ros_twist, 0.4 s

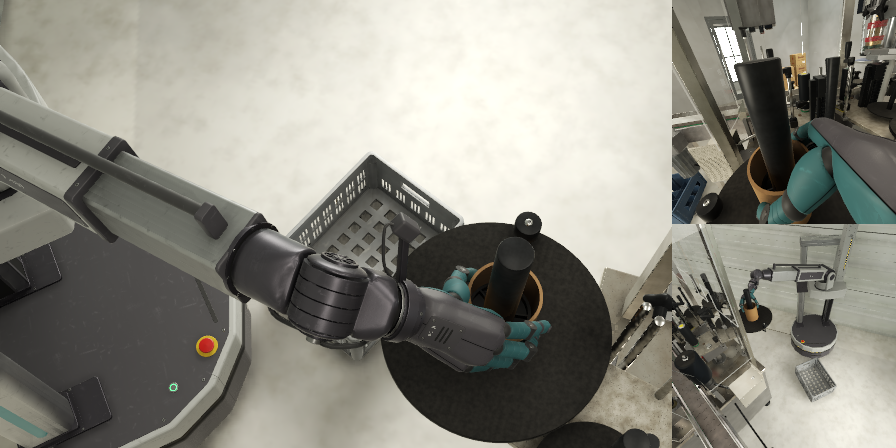R 566 -605 1133, 66 26 -70, 37 -93 0, 81, tips 15 1 123, 21 99 120, 4 95 123, -12 95 119, -28 94 102. Camera 310 -861 2080, 13 41 -90, 90 -43 -7

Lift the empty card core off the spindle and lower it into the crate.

twist: {linear: {x: 0.000, y: 0.001, z: 0.013}, angular: {x: 0.00, y: 0.00, z: 0.00}}
gripper: {position: 0.066}
thumb: {thumb_x: 0.000, thumb_y: 0.000, thumb_z: 0.000}
index: {index_x: 0.000, index_y: 0.000, index_z: 0.000}
middle: {middle_x: 0.000, middle_y: -0.003, middle_z: 0.000}
ring: {ring_x: 0.000, ring_y: 0.000, ring_z: 0.000}
little: {little_x: 0.000, little_y: 0.000, little_z: 0.000}
